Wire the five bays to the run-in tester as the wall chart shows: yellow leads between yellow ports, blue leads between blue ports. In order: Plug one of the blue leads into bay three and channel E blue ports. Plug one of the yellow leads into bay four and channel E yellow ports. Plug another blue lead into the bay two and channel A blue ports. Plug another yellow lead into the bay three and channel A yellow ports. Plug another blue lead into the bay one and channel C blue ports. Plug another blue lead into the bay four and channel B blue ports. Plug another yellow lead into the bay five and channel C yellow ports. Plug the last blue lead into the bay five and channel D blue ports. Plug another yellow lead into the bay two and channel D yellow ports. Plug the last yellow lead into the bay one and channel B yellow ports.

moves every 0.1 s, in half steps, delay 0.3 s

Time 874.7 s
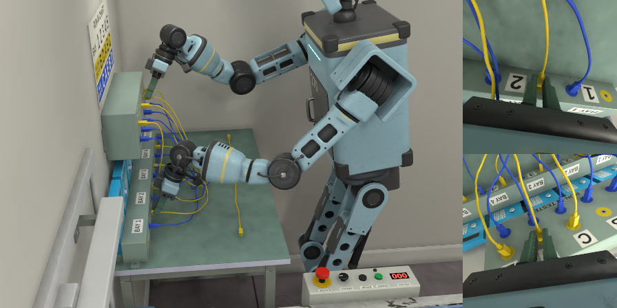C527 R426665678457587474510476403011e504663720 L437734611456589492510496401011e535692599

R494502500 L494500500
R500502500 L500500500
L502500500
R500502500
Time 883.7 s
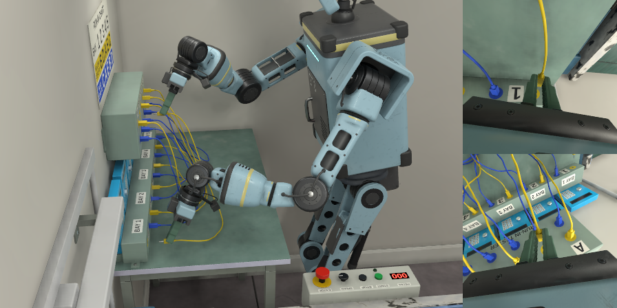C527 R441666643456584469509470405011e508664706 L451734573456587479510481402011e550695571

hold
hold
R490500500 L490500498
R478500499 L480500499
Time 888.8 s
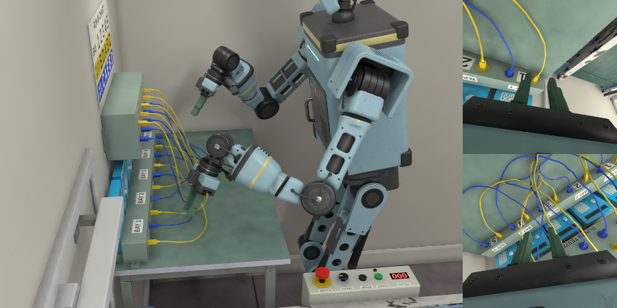C527 R465688692447582477493469405030e534699745 L468716585455586475538493408030e559702575

R517566603528530501500 L537490528504486504500
R514558589530530493500 L533492524504488502500
R512546574525524485500 L525494521502490502500
R507532552519518487500 L517498513502494502500
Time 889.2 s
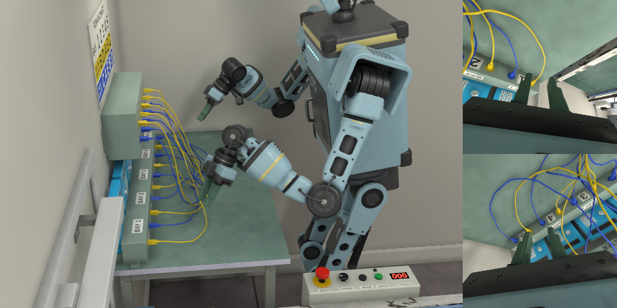C527 R469703716442581496479481404030e549703761 L479714593456585473550498413030e564705579

R504520534514512491500 L510498508502496500500
R503508514506506494500 L506498504500498500500
R502502504502502498500
hold
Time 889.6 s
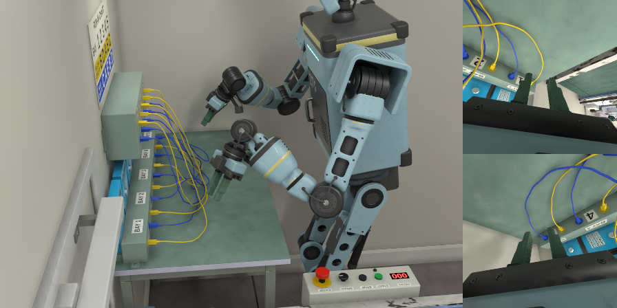C527 R471712730450584519463499407030e550702763 L484712597456585472555501417030e565707582

hold
hold
hold
hold
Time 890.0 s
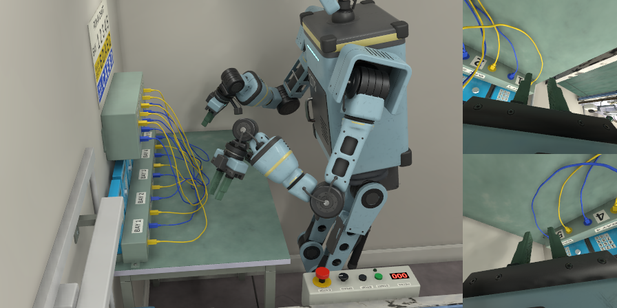C527 R471713732451585522461502408030e550702763 L484712597456585471556501417030e565707582

hold
hold
hold
hold
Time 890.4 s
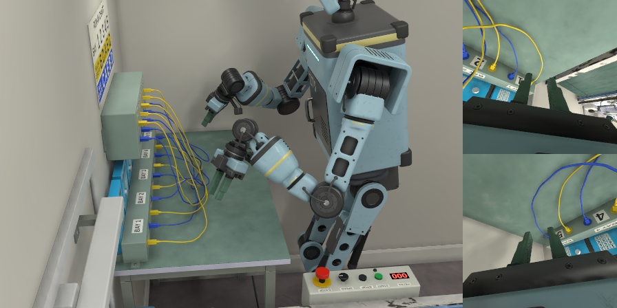C527 R471713732451585522461502408030e550702763 L484712597456585471556501417030e565707582

hold
hold
hold
hold
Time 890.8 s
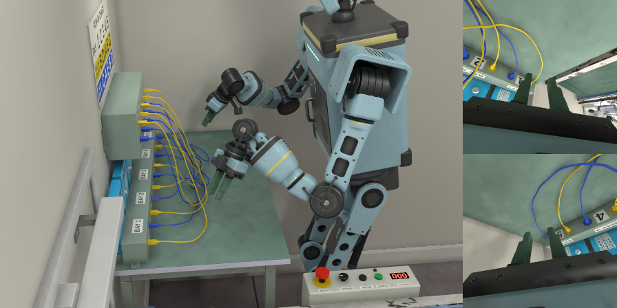C527 R471713732451585522461501408030e550702763 L484712597456585471556501417030e565707582

done
